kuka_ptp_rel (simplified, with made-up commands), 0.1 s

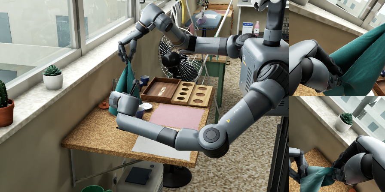R joints 69 46 -37 107 57 -98 58, 615 -80 356, -1 7 -100, 100 6 0, 0, tips 15 44 124, 24 52 125, 6 54 125, -13 48 121. L joints 43 35 -37 72 -67 45 -172, 623 -32 201, -30 -86 -41, -94 33 0, 0, tips 12 -43 123, 23 -46 123, 6 -52 126, -13 -47 121. Torso joints 734. Base. Camera 448 1346 794, 6 -92 -39, -100 -7 0

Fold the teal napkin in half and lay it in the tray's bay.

L: PTP_REL {A1 0.02, A2 -0.02, A3 -0.01, A4 -0.05, A5 0.01, A6 0.01, A7 -0.02}
